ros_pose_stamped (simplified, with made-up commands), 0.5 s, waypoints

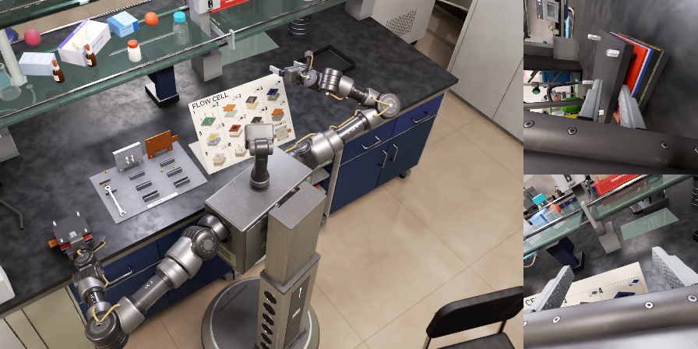R 405 -540 367, 93 -22 -29, -28 -94 -18, 110. L 529 474 71, 89 -24 -40, -38 12 -92, 24. Base. Camera -672 852 1710, 42 -50 -76, -74 -67 3
right_pose: {position: {x: 0.4050, y: -0.5402, z: 0.3669}, orientation: {x: 0.786, y: -0.167, z: 0.595, w: 0.015}}
right_gripper: {position: 0.1100}
left_pose: {position: {x: 0.5287, y: 0.4738, z: 0.0706}, orientation: {x: -0.504, y: 0.666, z: -0.433, w: 0.337}}
left_gripper: {position: 0.0237}
base: {forward: 0.0000, left: 0.0000, turn_left: 0.000}

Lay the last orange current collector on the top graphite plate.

right_pose: {position: {x: 0.4042, y: -0.5403, z: 0.3673}, orientation: {x: 0.785, y: -0.167, z: 0.596, w: 0.015}}
left_pose: {position: {x: 0.5215, y: 0.4765, z: 0.0652}, orientation: {x: -0.521, y: 0.690, z: -0.395, w: 0.312}}
